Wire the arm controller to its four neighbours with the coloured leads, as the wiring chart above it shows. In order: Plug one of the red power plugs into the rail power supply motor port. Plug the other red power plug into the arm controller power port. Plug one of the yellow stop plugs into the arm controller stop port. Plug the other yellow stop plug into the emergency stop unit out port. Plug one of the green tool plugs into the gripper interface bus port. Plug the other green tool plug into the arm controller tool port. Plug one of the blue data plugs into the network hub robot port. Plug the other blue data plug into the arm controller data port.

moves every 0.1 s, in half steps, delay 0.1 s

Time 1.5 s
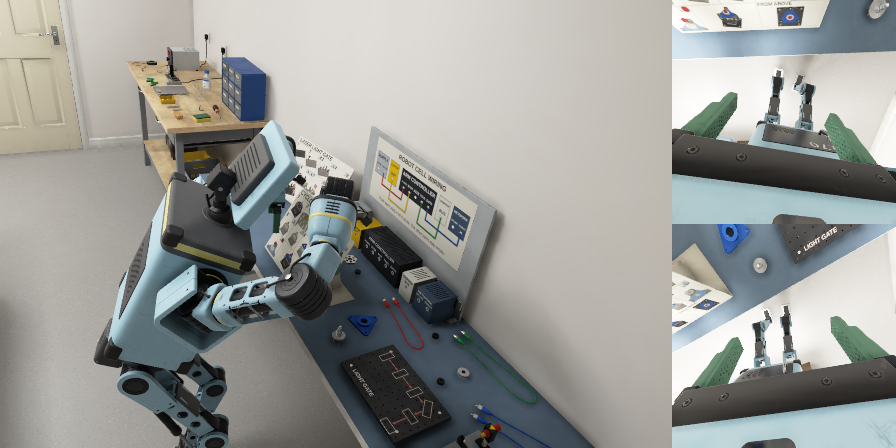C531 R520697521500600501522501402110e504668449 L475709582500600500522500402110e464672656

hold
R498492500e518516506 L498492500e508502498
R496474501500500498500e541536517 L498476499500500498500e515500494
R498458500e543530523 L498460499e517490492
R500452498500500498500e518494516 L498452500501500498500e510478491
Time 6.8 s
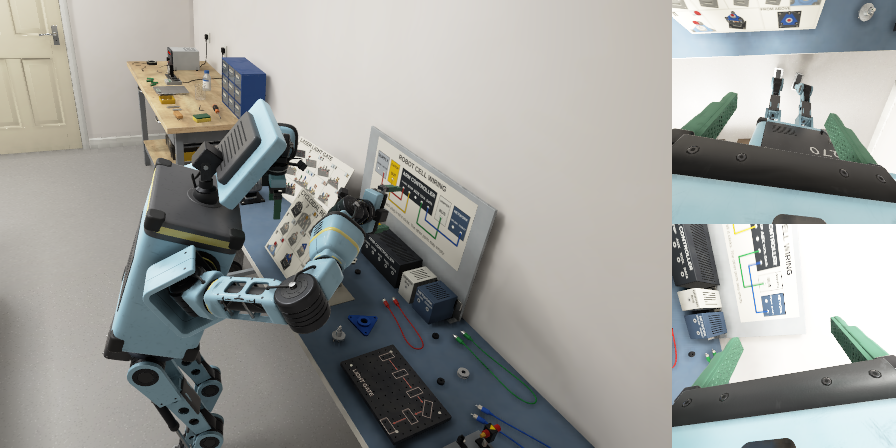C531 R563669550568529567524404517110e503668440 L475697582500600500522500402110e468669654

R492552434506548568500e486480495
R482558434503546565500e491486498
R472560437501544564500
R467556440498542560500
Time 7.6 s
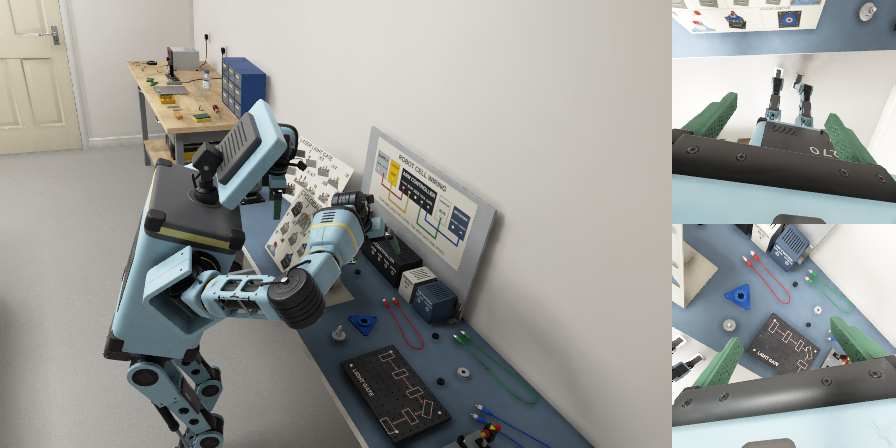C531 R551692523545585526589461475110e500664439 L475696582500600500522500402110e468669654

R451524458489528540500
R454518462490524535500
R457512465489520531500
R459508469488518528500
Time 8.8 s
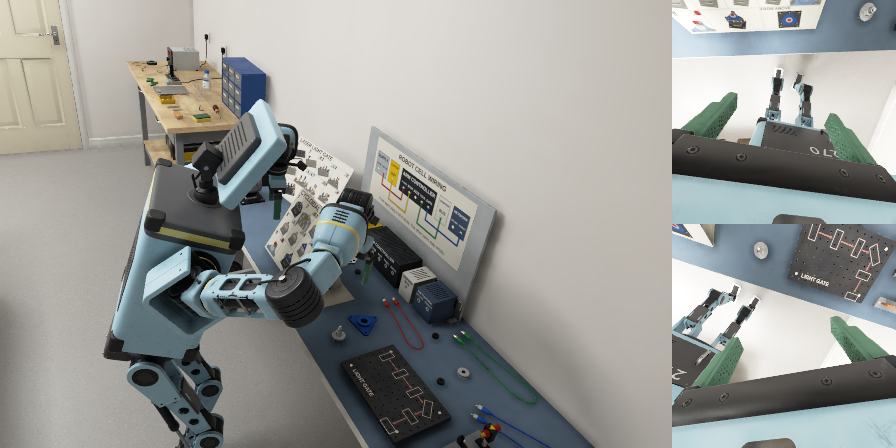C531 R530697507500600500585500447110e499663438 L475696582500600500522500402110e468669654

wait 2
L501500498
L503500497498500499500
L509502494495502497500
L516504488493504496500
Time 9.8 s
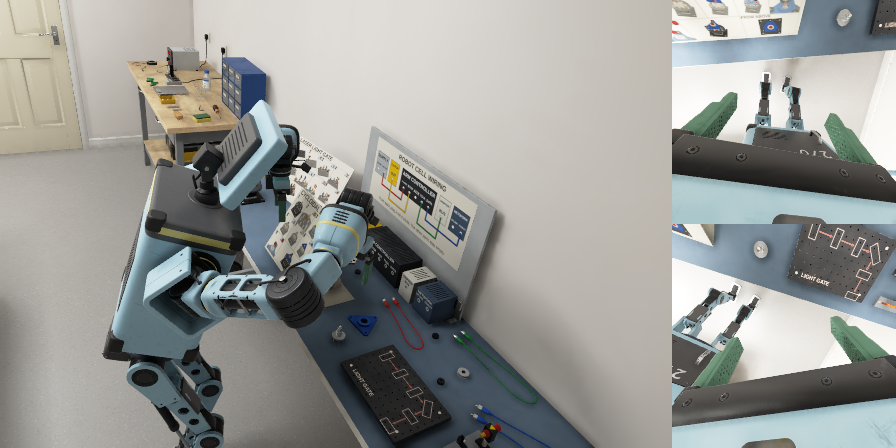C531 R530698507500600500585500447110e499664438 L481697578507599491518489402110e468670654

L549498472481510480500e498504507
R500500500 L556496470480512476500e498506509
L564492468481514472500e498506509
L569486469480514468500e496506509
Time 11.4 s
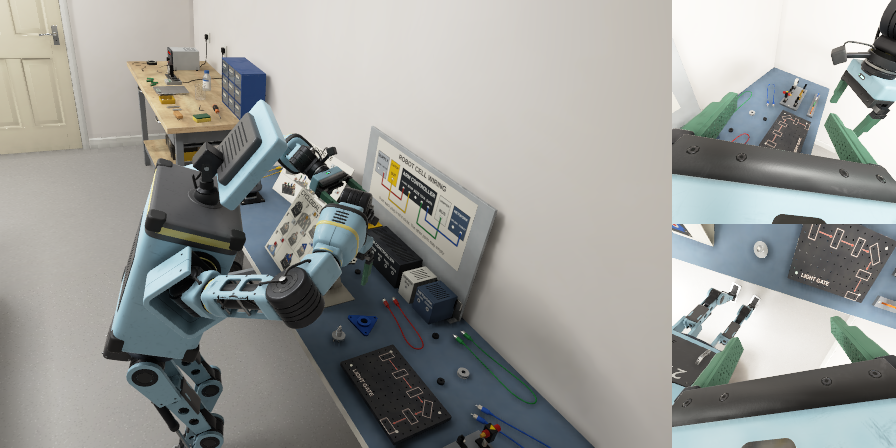C531 R530697507500600500585500447110e499664438 L535669558572521434432508428110e464676662

L498442484524528414500e496510507
L484454483528526411500e499512504
L471466482532526410500e496514509
L460486481536528411500
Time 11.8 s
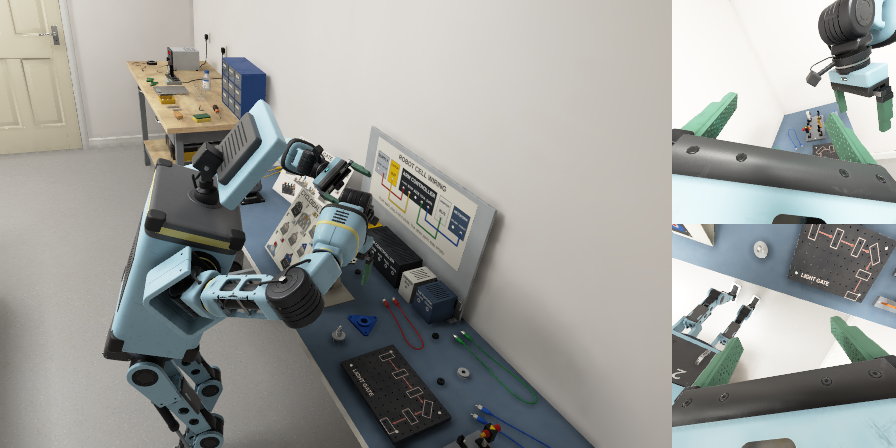C531 R530697507500600500585500447110e499664438 L534657555561491421443564448110e463678663

L450496479538530410500
L438510474538532412500
L422508467536536411500
L409510463538540410500
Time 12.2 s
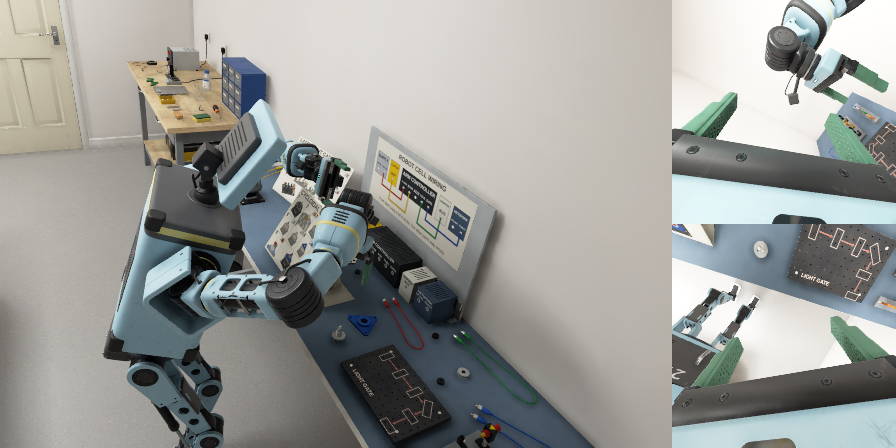C531 R530697507500600500585500447110e499664438 L522657550532484407492598480110e463680665

L406522467538542412500
L408536475539544416500
L419552487540544420500
L434560500541544424500
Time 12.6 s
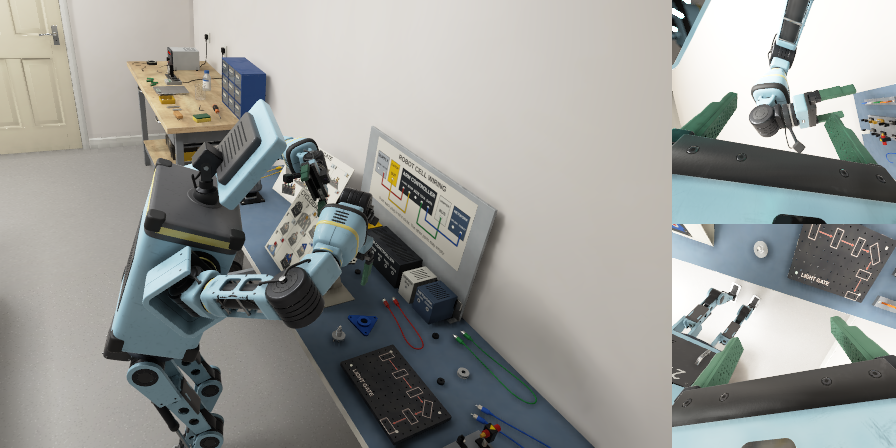C531 R530697506500600500585500447110e499663438 L502662544496503400552586501110e464677662

L445570511542544426500
L459574524541544432500
L472574536543542440500
L484570543544540444500
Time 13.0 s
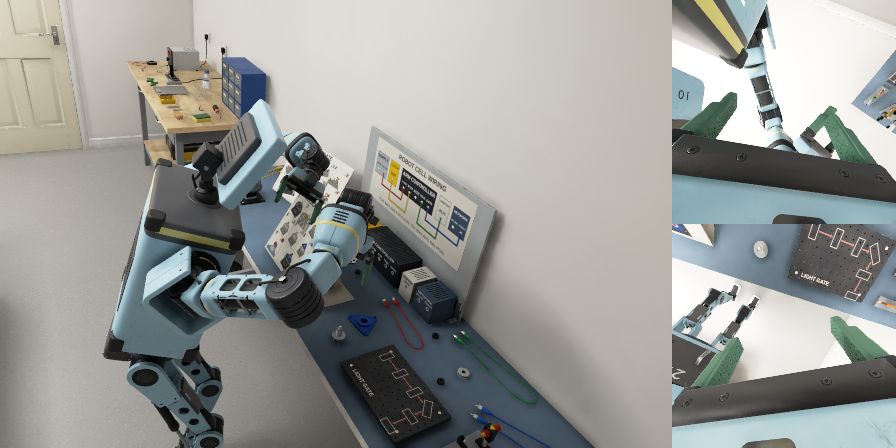C531 R530697506500600500585500447110e499663438 L491678547477541412589546498110e464672660

L495564548543538448500e505484486
L505558556544538454500e506484484
L512548559542534461500e505486486
L517538560540532463500e503484487
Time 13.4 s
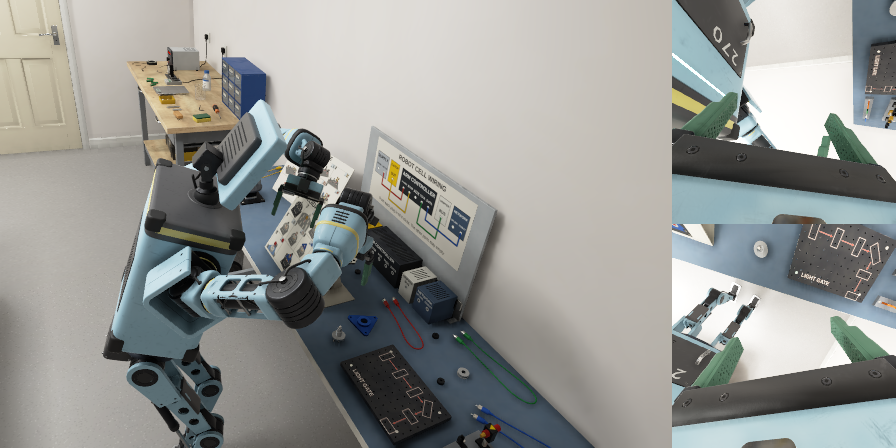C531 R530697506500600500585500447110e499664438 L491691558477574437597514481110e465669657

L519532563541528467500e502486489
L521520561538526472500
L520516559536522477500
L521508554534520479500
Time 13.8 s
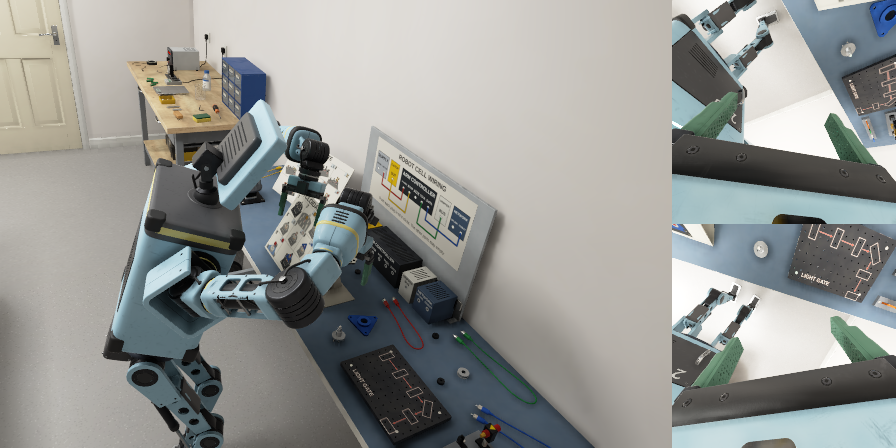C531 R530698507500600500585500447110e499664438 L495698571486593465593499462110e465666655

L518504549531516484500e502488489
L517500543528514487500e504494491
L516498539524512488500e502492491
L512496534520508491500e502492491
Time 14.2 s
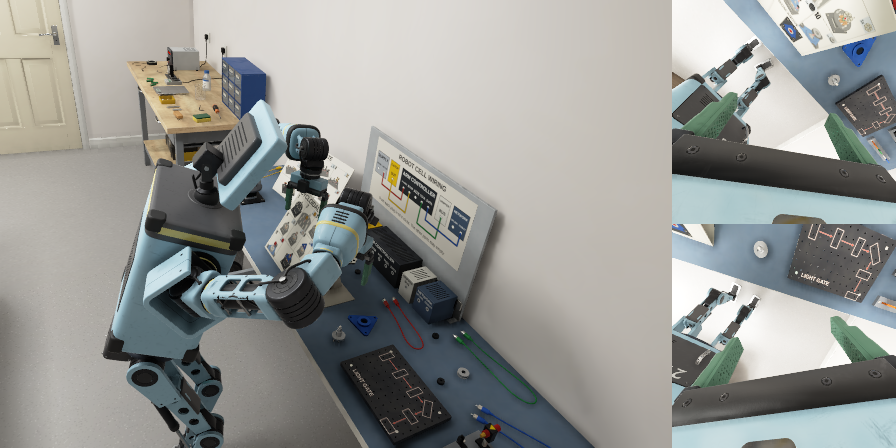C531 R530697506500600500585500447110e500664438 L499698581495599487587498451110e465663653

L511496526517506494500e501492494
L507498519513506495500e501496496
L505498513509504496500e501496496
L502498508e501500498
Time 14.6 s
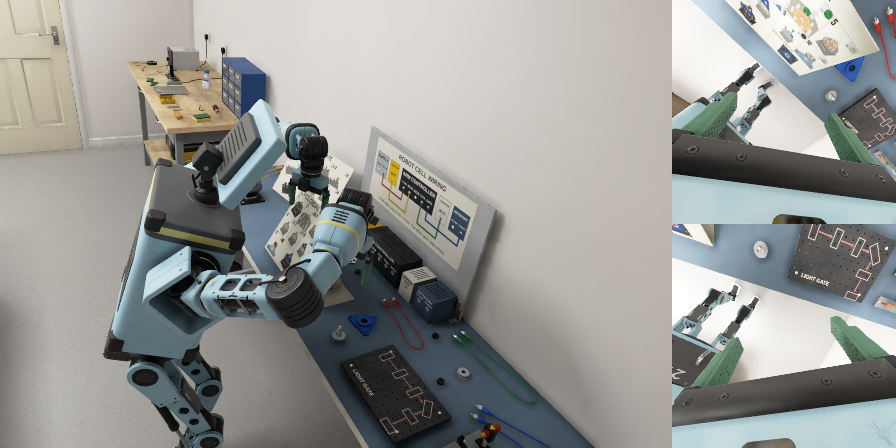C531 R530698507500600500585500447110e499663438 L501698586500600498585499447110e465662652

L500498502502500500500
hold
L500498500
hold
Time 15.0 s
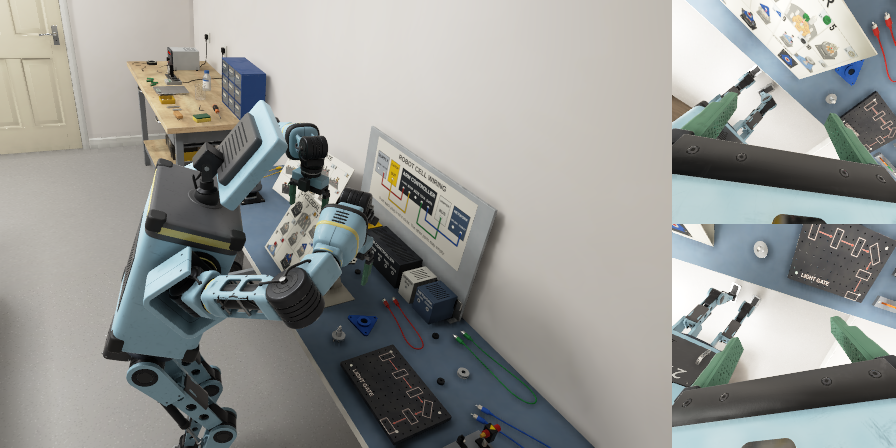C531 R530697507500600500585500447110e499664438 L501697587500600500585500447110e465662652

B501500501
B507498504
B517494509
B529489516
B540485523
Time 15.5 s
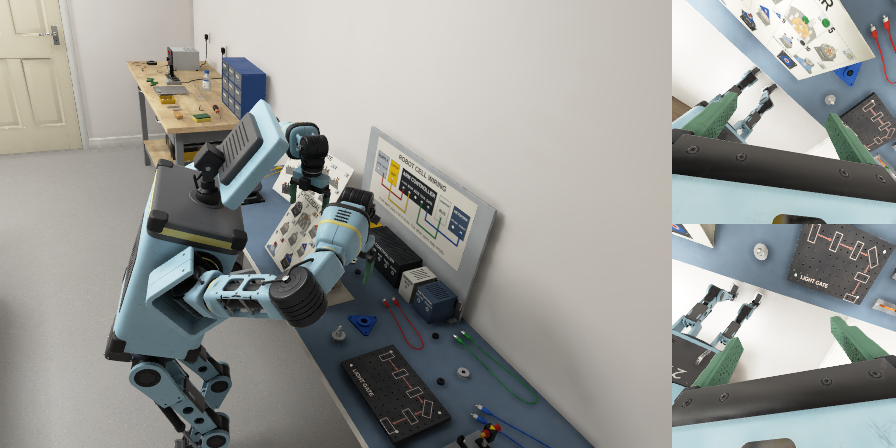C531 R532697508501600500585499448110e504664439 L503697588501600500585500448110e467662652

B549483528
B555481530
B560480533
B562479535
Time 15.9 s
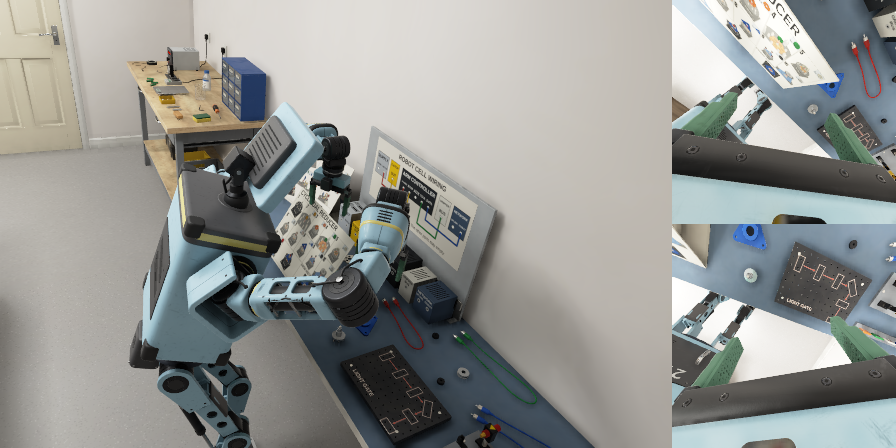C531 R556697515500600500589500455110e532664444 L521697592500600500589500455110e479662654

B561479535
B558480533
B553482530
B547484526
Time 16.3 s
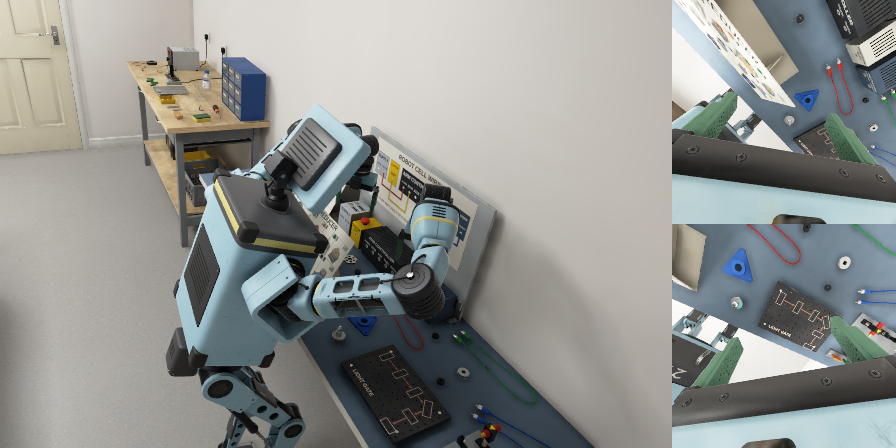C531 R587698527500600500593500464110e569664454 L543698601500600500593500464110e494662658

B537487521
B526491515
B515495509
hold
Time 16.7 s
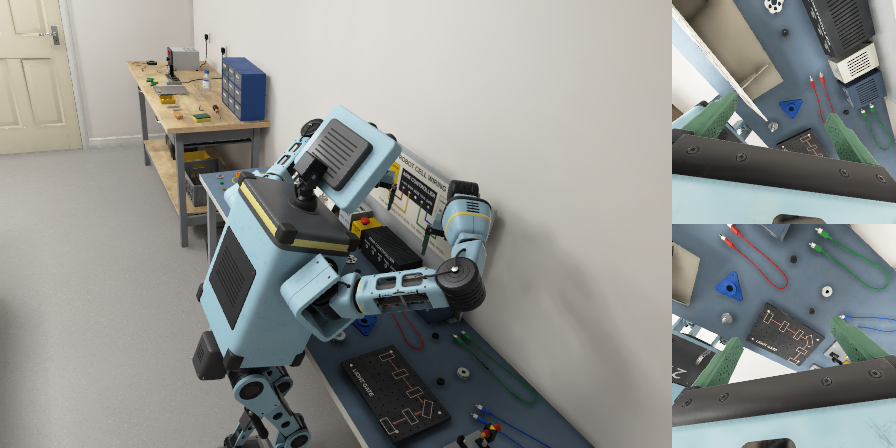C531 R605698537500600500596500470110e592664463 L557698608500600500595500470110e504662661

L494498499
hold
hold
hold
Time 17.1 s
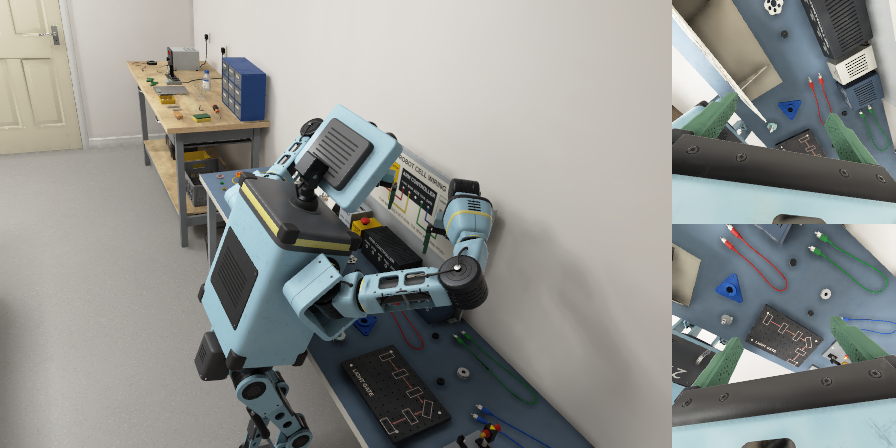C531 R605697538500600500596500471110e594664464 L556697608500600500596500471110e505662661

hold
hold
hold
R505542505500478500460 L513542486500490500460
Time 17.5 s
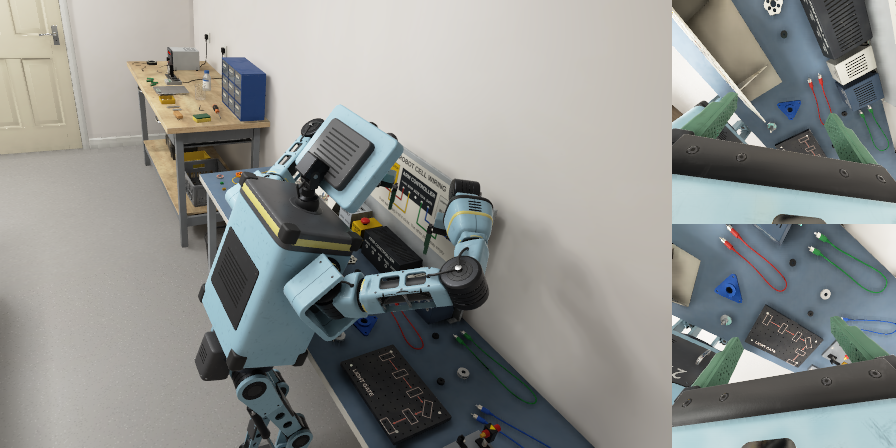C531 R605697538500600500596500471110e594664464 L557697608500600500596500471110e505662661

R511584512500456500460 L529584474500480500460
R515606513498448500460 L536604471500476500460
R515600513500446500460e519542502 L536598471500476498460e540528488
R511598512500448500460e517538502 L532596470500478498460e539526484
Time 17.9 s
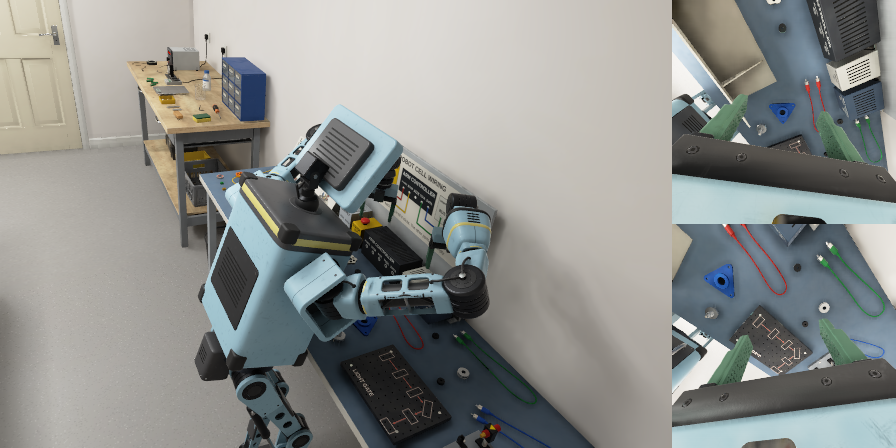C531 R607712540500600500600500496077e598671464 L562712604500600500598500483080e511667660

R511598512500448498467 L530596470501478498464
R514602513500448500500 L532600472500476500500
R514596515502448500500 L534596471500476498500
R514602513500446500500e513542511 L534600471500476498500
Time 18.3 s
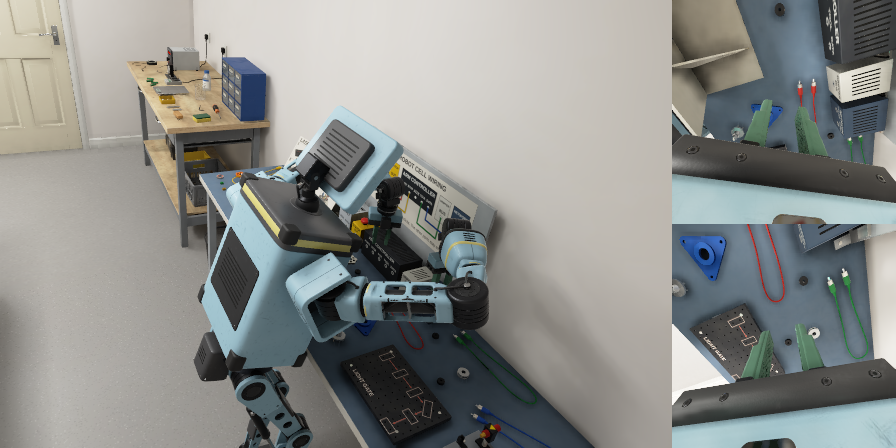C531 R610733542500600500594500535030e601681466 L569732597500600500600500500030e520674656

R513598511500448498500e511542512 L532598470500478498500
R512600514502448500500e511542518 L532598470500476498500
R511594512500452500500 L532600472500476500500
R508558506500468498500 L534598471500478498500
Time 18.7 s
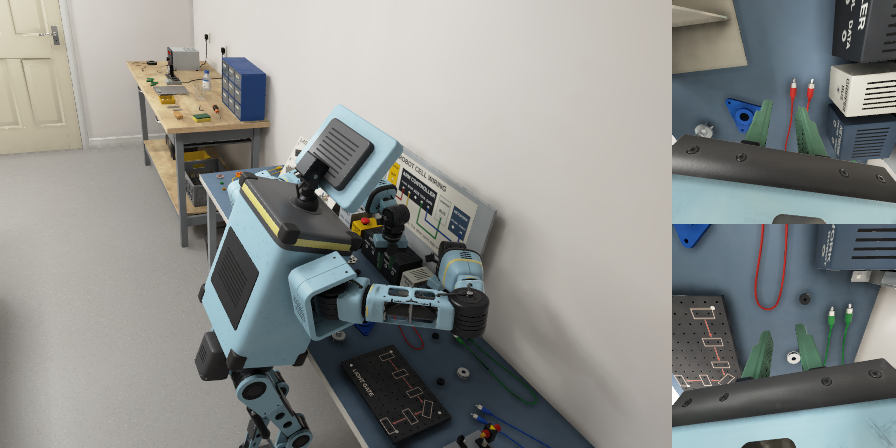C531 R613755545500600500573500568030e604690469 L576754591500600500598500518030e529684650

L530592472500480498500
L518556481501486498500
R500498500 L506520492
hold
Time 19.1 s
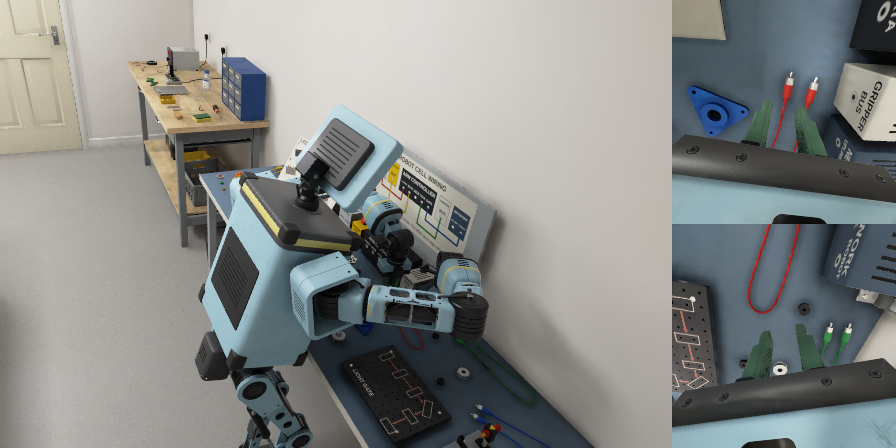C531 R614762546500600500563500578030e605694471 L582772585500600500595500532030e536695643

hold
L502536508498498500500
L505572511
L502574510500498500500
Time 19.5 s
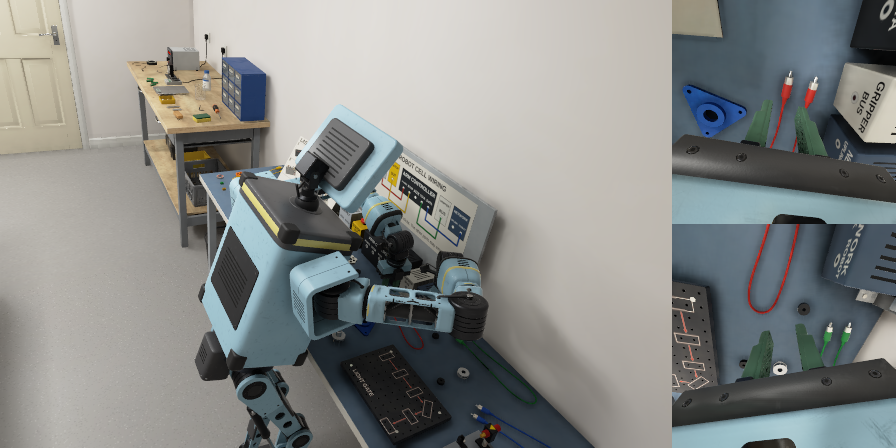C531 R614762546500600500563500578030e605694471 L582775586500600500594500533030e536696643

L503554505
L500542502
L498538500e504516493
L500522500
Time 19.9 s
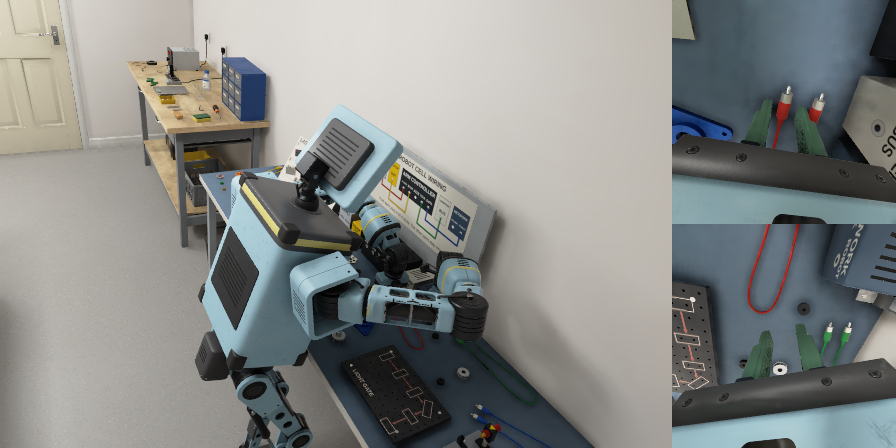C531 R614762546500600500563500578030e605694471 L583788587500600500594500534030e537704642

hold
hold
hold
L500502500500498500470
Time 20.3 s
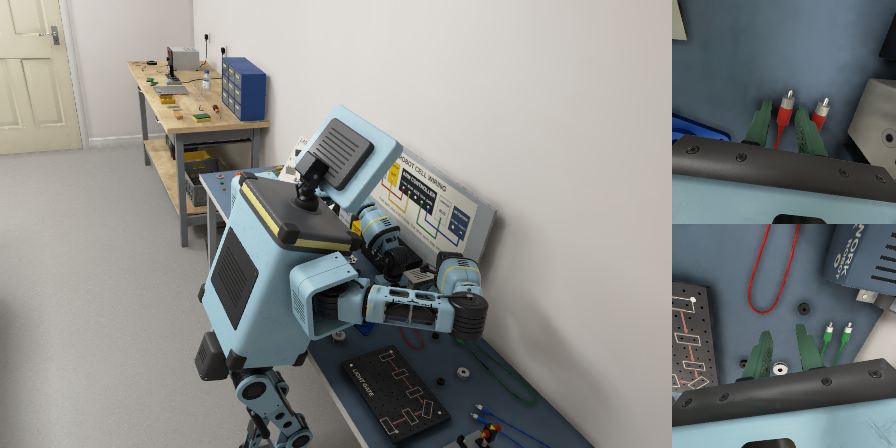C531 R614762546500600500563500578030e605694471 L583790587500600500594500534030e537705641

L500500500
hold
L502500501
hold
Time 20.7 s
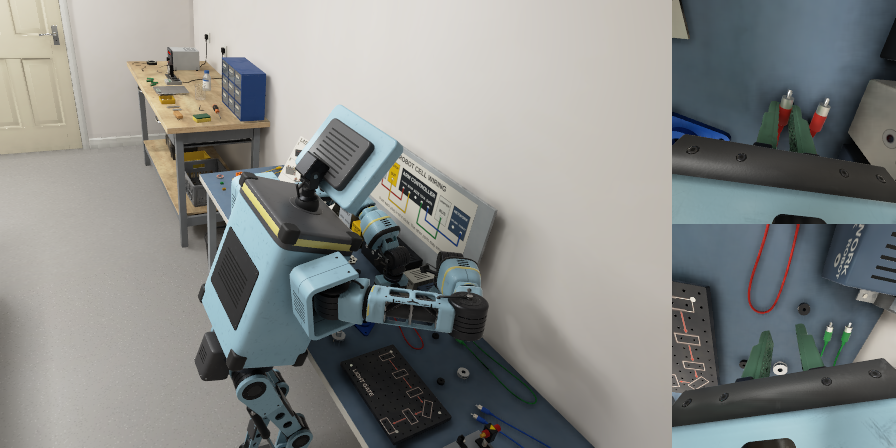C531 R614762546500600500563500578030e605694471 L582790587500600500594500535014e537705641

hold
hold
R492460518500502500500 L497460503
R482424537500504502500 L490424509
R471424559500506500500e502458551 L474422527
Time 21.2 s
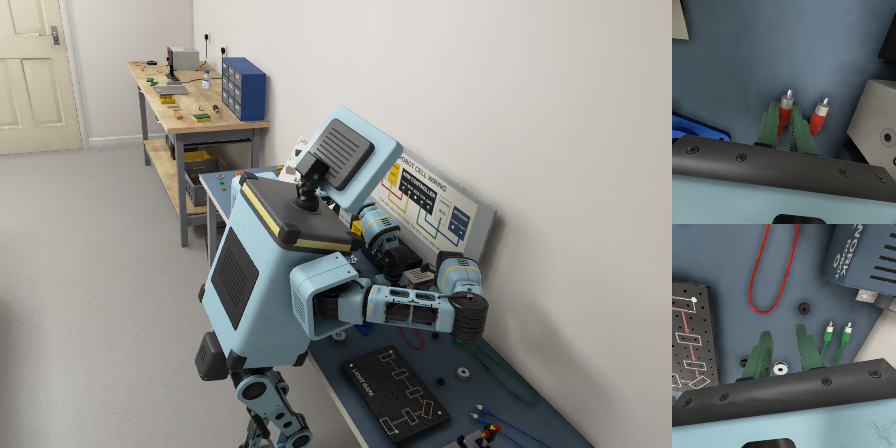C531 R613760547500600500564500577030e605693471 L582788587500600500594500535014e537703642

R464454573500510500500e504470567 L451446545
R462476581500510500500e504482577 L440460558
R461490584500510500500e502490584 L435464563
R459500584500510500500e498496585 L432466566
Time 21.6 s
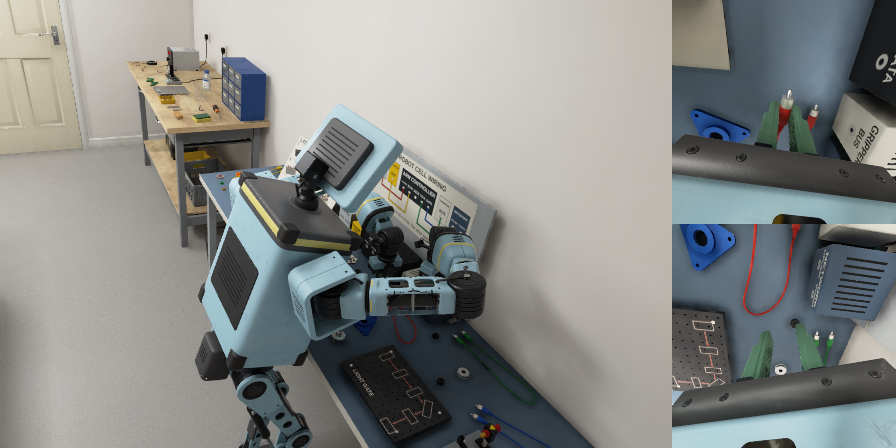C531 R606748562500600500568500573030e605686485 L574774596501600500594499534014e528694653

R459506584502510500500e494498584 L432464566
R463524575500510500500 L431468564
R469540565500510500500 L436470559
R474558554 L460478539
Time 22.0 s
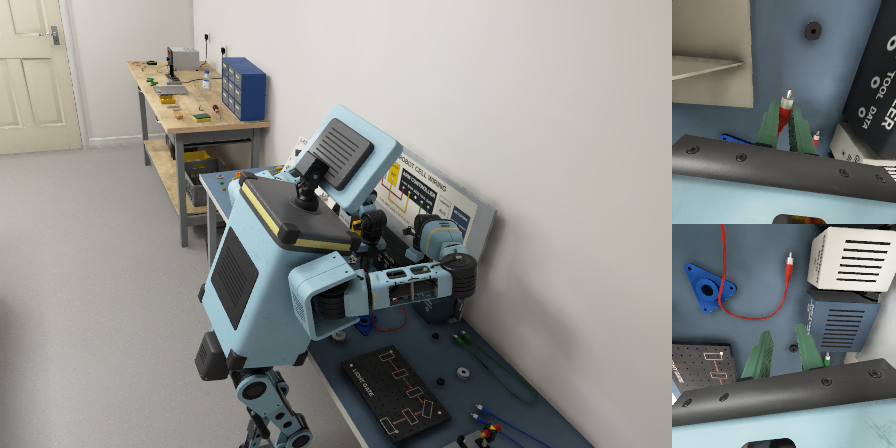C531 R598750579500600500573500568030e604686503 L559767610501600500594499534014e513688667

R479578542502504500500
R487594530502504500500e495546538 L500500500500500502500
R491594521e493544531
R495560512500502500500
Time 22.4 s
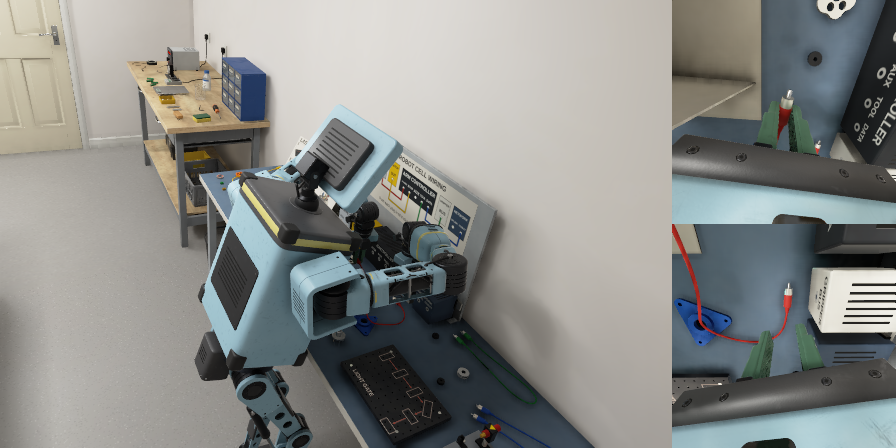C531 R593765589500600500576500565030e603695514 L554764615500600500594500534014e506687671

R497520505 L500500500
hold
hold
hold
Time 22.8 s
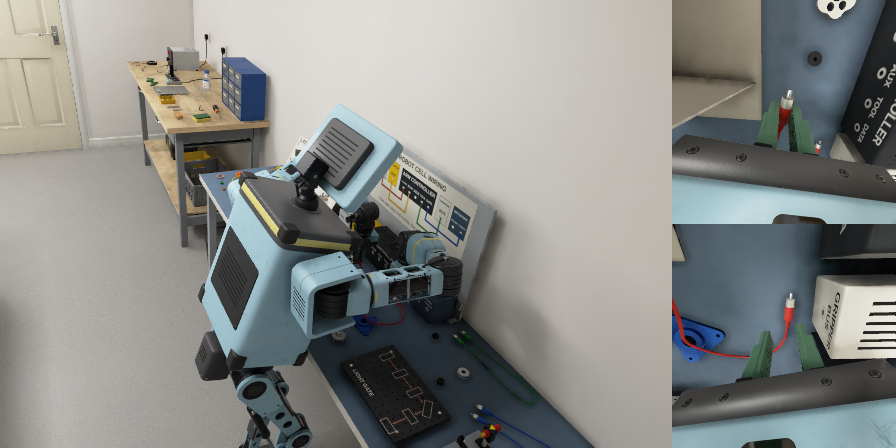C531 R592773590500600500577500564030e602699516 L554764615500600500594500534014e506687671

hold
hold
hold
hold
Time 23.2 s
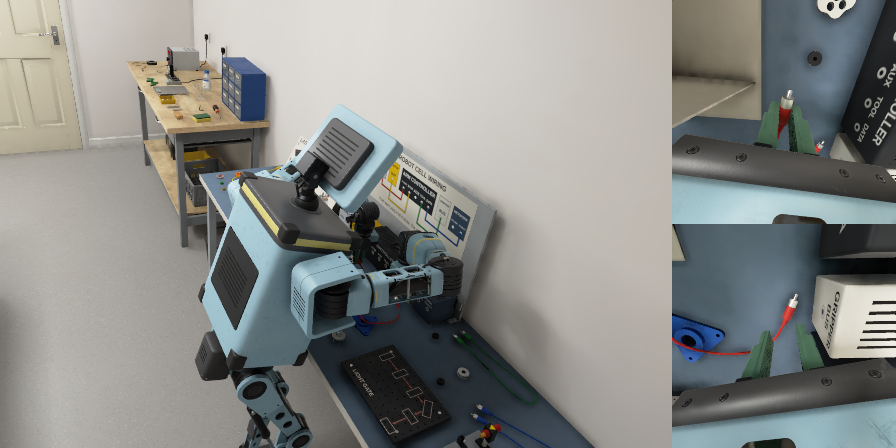C531 R592773590500600500577500564030e602699516 L554764615500600500594500534014e506687671

hold
hold
hold
hold
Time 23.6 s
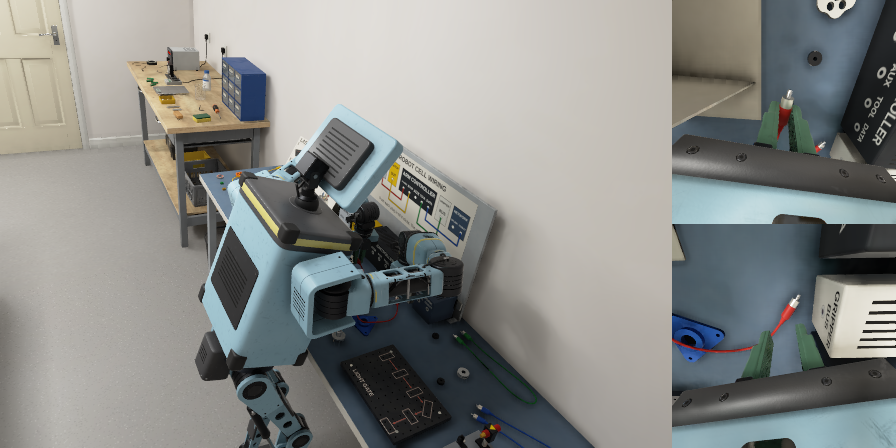C531 R592773590500600500577500564030e602699516 L554764614500600500594500534014e506687671

hold
hold
hold
hold
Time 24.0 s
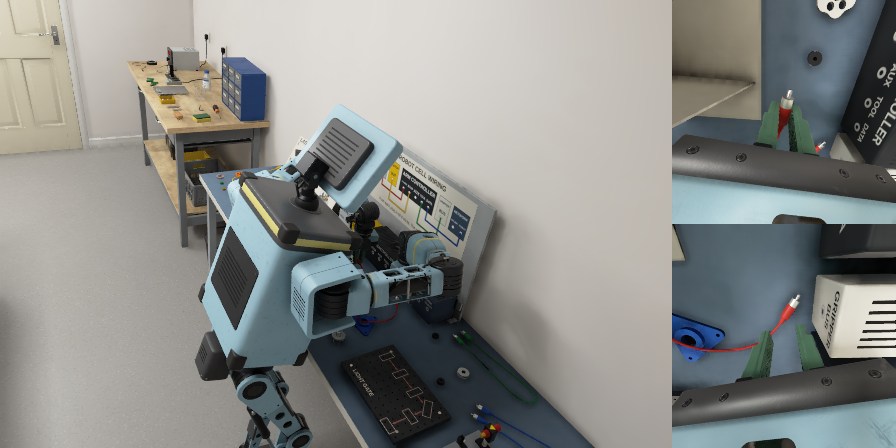C531 R592773590500600500577500564030e602699516 L554764614500600500594500534014e506687671

hold
hold
R498508500511524502500
R497516503519550502500
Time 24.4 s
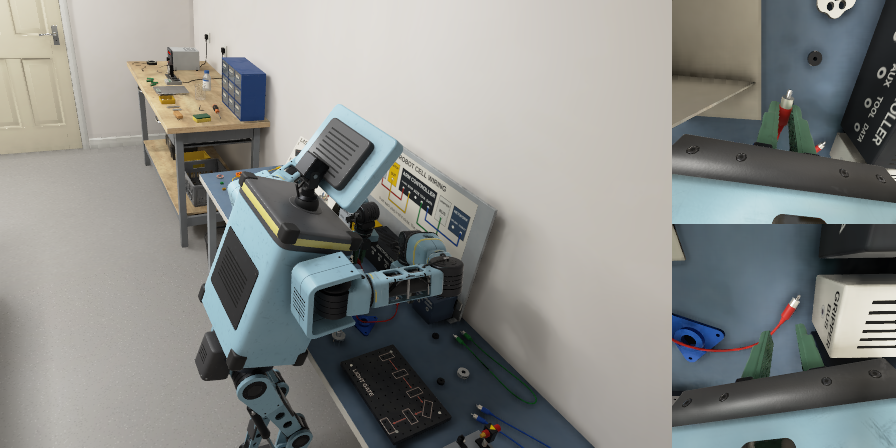C531 R592773590500600500577500564030e602699516 L554764614500600500594500534014e506687671

R495522503523560501500
R497520503524560498500e508508473
R497520503524560496500
R499518502521560493500
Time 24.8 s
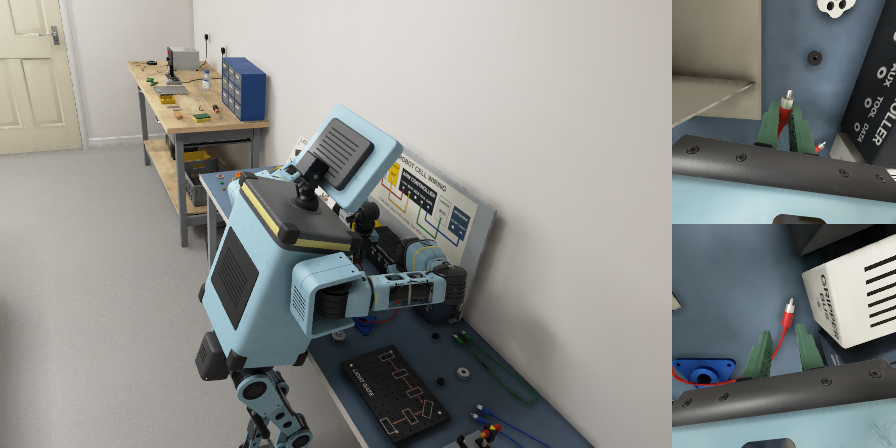C531 R591777591503599515596492528030e604701510 L554764614500600500594500534014e506687671

R500520502518554491500
R502520501517546492500
R503526503511536493500
R506532507507526494500
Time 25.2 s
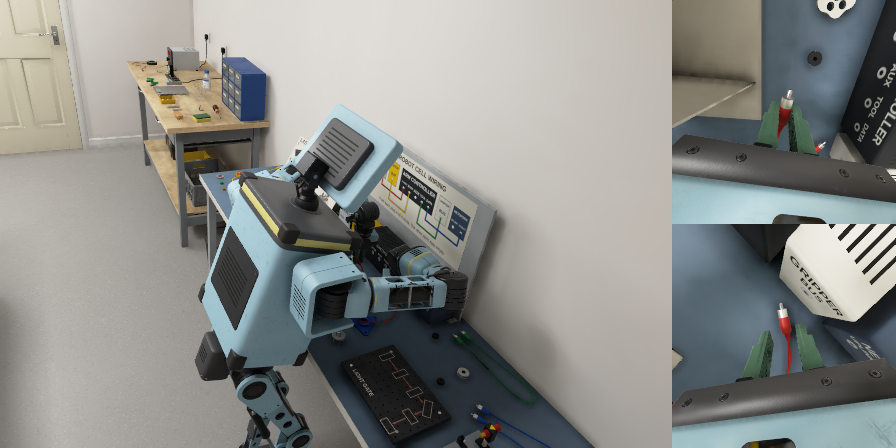C531 R592781592517595525598486487030e605705508 L554764614500600500594500534014e506687671

R508536508503514497500e495520514
R508534508e497516511
R505522505
hold
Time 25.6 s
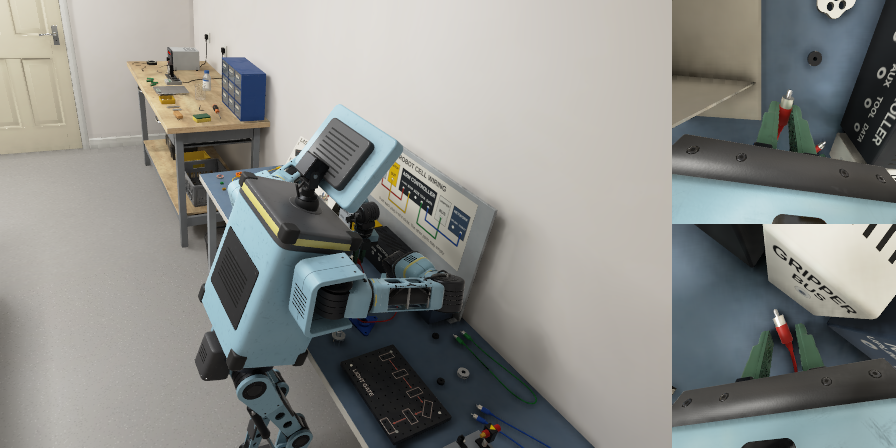C531 R593788593523594525595484475030e604709511 L554764615500600500594500534014e506687671

hold
hold
R490506500491500506491
R478508501481500515500
